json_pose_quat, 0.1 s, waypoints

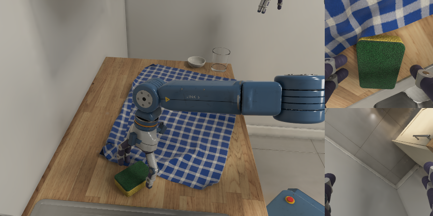R 693 -256 228, -2 7 -100, 5 100 7, 126, tips 0 -75 146, 12 74 147, -12 74 147. L 420 755 41, -2 24 -97, -100 -3 1, 93, tips 0 56 145, 12 -54 146, -12 -54 147. Camera -14 1048 646, 60 -53 -60, -65 -76 2
{"right": {"position": [0.693, -0.256, 0.228], "rotation": [0.012, -0.022, -0.999, -0.036], "gripper": 0.126, "thumb": [0.000, -0.075, 0.146], "index": [0.012, 0.074, 0.147], "middle": [-0.012, 0.074, 0.147]}, "left": {"position": [0.420, 0.755, 0.041], "rotation": [0.081, -0.711, 0.692, 0.090], "gripper": 0.093, "thumb": [0.000, 0.056, 0.145], "index": [0.012, -0.054, 0.146], "middle": [-0.012, -0.054, 0.147]}}

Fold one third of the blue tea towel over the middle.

{"right": {"position": [0.694, -0.256, 0.228]}, "left": {"position": [0.420, 0.760, 0.022], "rotation": [0.077, -0.712, 0.692, 0.090], "index": [0.012, -0.055, 0.146]}}
